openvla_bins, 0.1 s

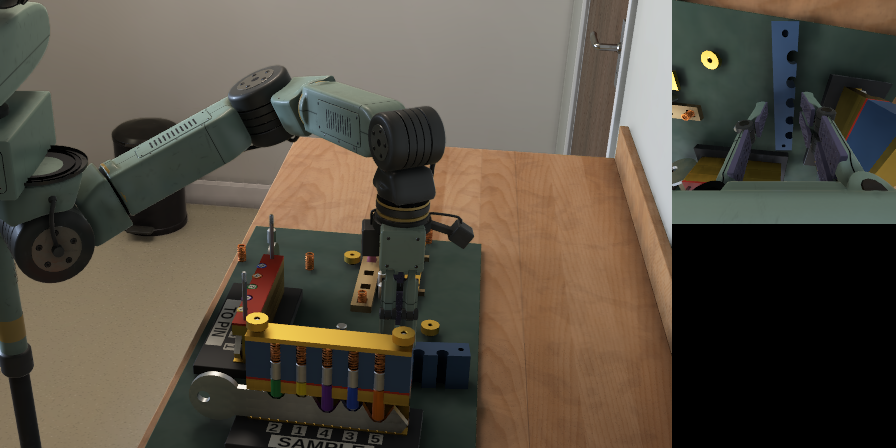R 76 123 1220, -2 90 44, -2 44 -90, 42. Base. Camera 744, 2 -90 -44

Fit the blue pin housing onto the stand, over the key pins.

128 132 130 128 128 128 89 128 128 128
